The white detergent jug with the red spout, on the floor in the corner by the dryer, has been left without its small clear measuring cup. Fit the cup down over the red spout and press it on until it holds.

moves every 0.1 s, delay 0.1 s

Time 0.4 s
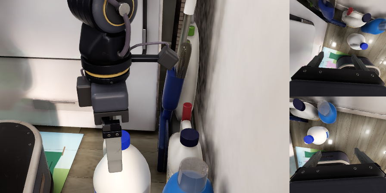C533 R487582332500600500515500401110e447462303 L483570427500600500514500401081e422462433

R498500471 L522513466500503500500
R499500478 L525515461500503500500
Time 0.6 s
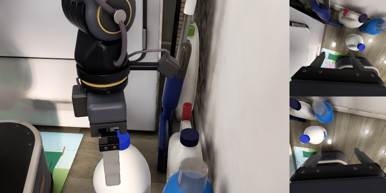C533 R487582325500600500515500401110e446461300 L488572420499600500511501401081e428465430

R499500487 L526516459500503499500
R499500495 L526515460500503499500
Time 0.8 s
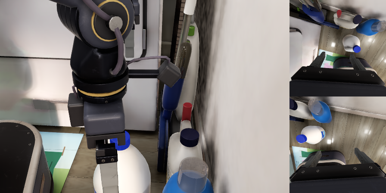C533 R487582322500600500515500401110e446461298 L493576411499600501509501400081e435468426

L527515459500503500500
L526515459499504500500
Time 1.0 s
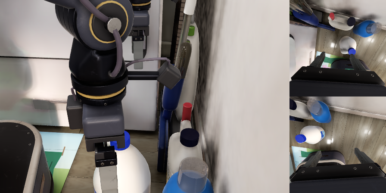C533 R486582322500600500515500401110e446461298 L499579402499600501507501400081e441472421

L526516459499504500500
L526516458500504499500
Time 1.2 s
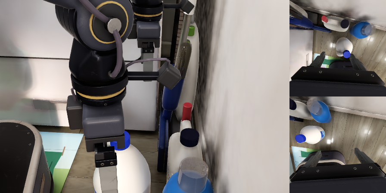C533 R486582322500600500515500401110e446461298 L505583393499600500503500400081e447477415

L526516459500504499500
L526516459500504500500
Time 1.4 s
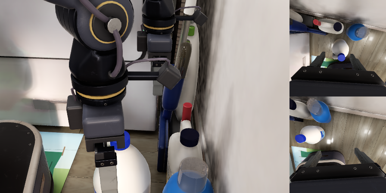C533 R486582322500600500515500401110e446461298 L511586383499600501500501400081e452482409

L525518461500503500500
L525520461500503499500
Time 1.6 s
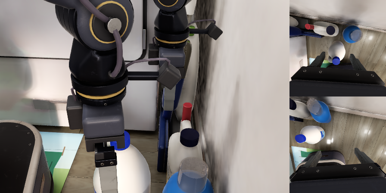C533 R486582322500600500515500401110e446461298 L516590374498600501498501400081e457489402

L524523463500503499500
L524527463499503499500
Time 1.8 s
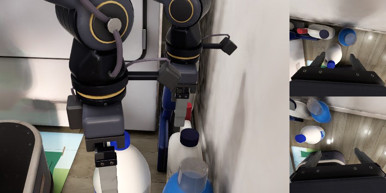C533 R486582322500600500515500401110e445461298 L521595366499600501496501400081e461497396

L520531468499503499500
L515534476500502500500
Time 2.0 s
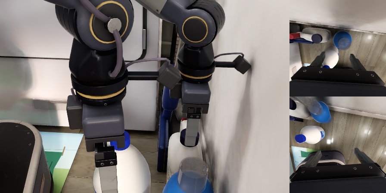C533 R486582322500600500515500401110e445461298 L526601359499600501494501400081e464507390

L510530485500502500500
L505523493
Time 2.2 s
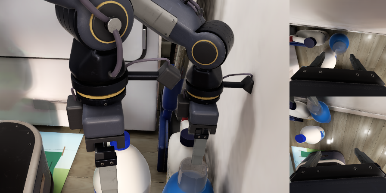C533 R486582322500600500515500401110e445461298 L528608355498600501492501400081e465516386

L502513498
hold
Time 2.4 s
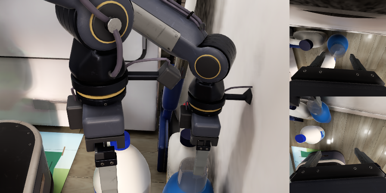C533 R486582322500600500515500401110e445461298 L529612354498600501492501400081e466519385

hold
L499500501
hold
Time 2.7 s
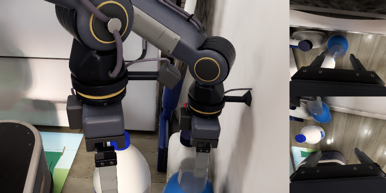C533 R486582322500600500515500401110e445461298 L529612354499600501492501400081e466519385

hold
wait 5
L498507501
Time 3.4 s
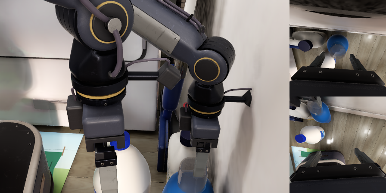C533 R486582322500600500515500401110e446461298 L529612355499600501492501400081e466519385

L498516501
L498526501
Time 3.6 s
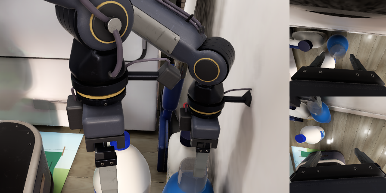C533 R486582322500600500515500401110e446461298 L528614355499600501492501400081e466521385

L500529501
L499525501500501499500
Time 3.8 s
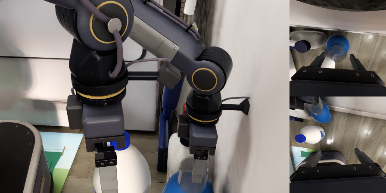C533 R486582322500600500515500401110e446461298 L528620355499600501492501400081e466526384

L499517500
L499509500
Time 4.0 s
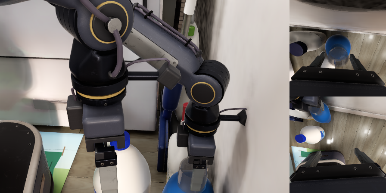C533 R486582322500600500515500401110e445461298 L528625355499600501491501400081e466529384

hold
hold
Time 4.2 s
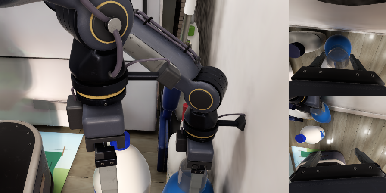C533 R486582322500600500515500401110e446461298 L528626355499600501491501400081e466530384

hold
L500499500500500500497
L500499500500500500496
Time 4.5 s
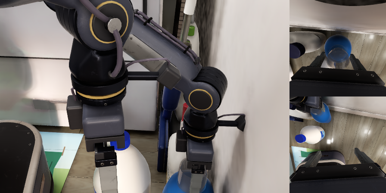C533 R486582322500600500515500401110e446461298 L528626355499600501491501400081e466530384

L499500500
hold
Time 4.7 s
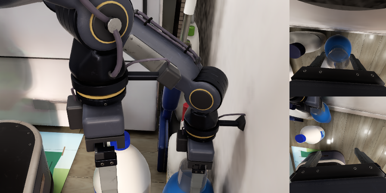C533 R486582322500600500515500401110e446461298 L528626355499600501491501400077e466530384

L499500500500500500497
hold
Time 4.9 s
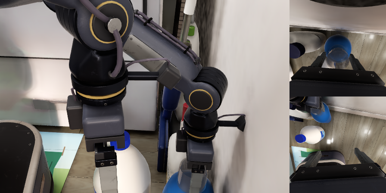C533 R486582322500600500515500401110e446461298 L528626355499600501491501400074e466530384

L499499500500500500497
hold
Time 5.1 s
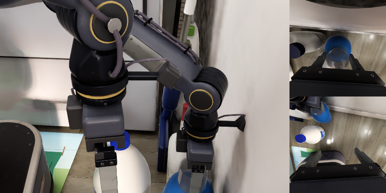C533 R486582322500600500515500401110e446461298 L528626355499600501491501400071e466530384

L500500501500500500497
hold
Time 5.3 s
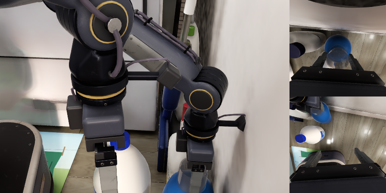C533 R486582322500600500515500401110e446461298 L528626355499600501491501400068e466530383

L499500500500500500497
L499499500
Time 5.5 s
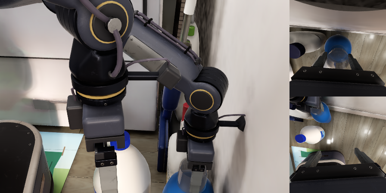C533 R486582322500600500515500401110e446461298 L528626355499600501491501400065e466530383

L499499500499500499497
hold
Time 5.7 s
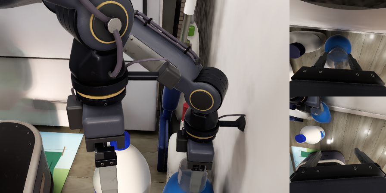C533 R486582322500600500515500401110e446461298 L528626355499600501491501400063e466530384

L499496501500500500497
L500490501
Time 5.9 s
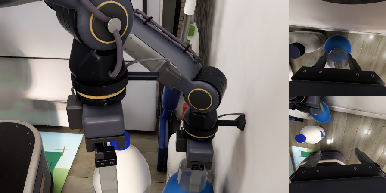C533 R486582322500600500515500401110e446461298 L528626355499600501491501400061e466529384

L500479504500500500497
L500469509
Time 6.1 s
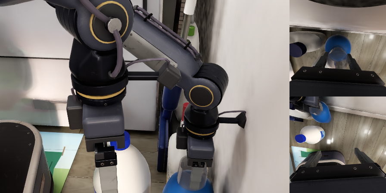C533 R486582322500600500515500401110e446461298 L528622355499600501491501400060e466526385

L501466520
L502471533500500500497
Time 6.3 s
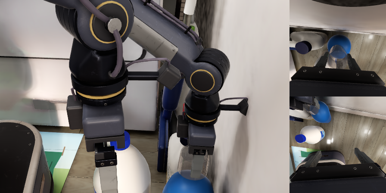C533 R486582322500600500515500401110e446461298 L529615359500600501491501400059e466519388

L503480543
L503490549500499499500
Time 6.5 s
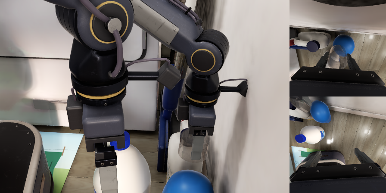C533 R486582322500600500515500401110e446461298 L530610368500600501491501400057e466513394

L503497551500499499497
L503499550e500498531
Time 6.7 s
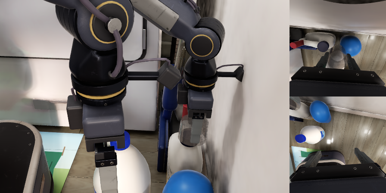C533 R486582322500600500515500401110e446461298 L531609379501600501492501400057e466511401

L503500551
L504500552
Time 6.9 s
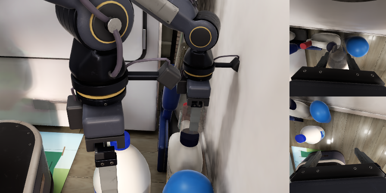C533 R486582322500600500515500401110e446461298 L531609390501600501492501400056e466511408

L504500550499500499500
L503500551
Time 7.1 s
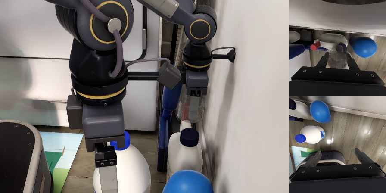C533 R486582322500600500515500401110e446461298 L533609401501600500492500400056e465511414

L503501548500500499500
L503504544
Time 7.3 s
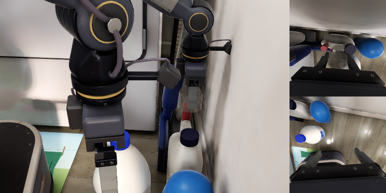C533 R486582322500600500515500401110e446461298 L534609411502600500492500400056e465512420

L502507534
L501510520
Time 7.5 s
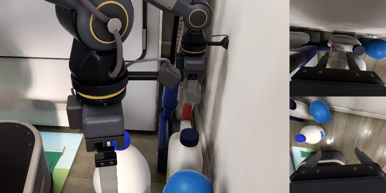C533 R486582322500600500515500401110e446461298 L534611419502600500492500400056e464515423

L501509510
hold
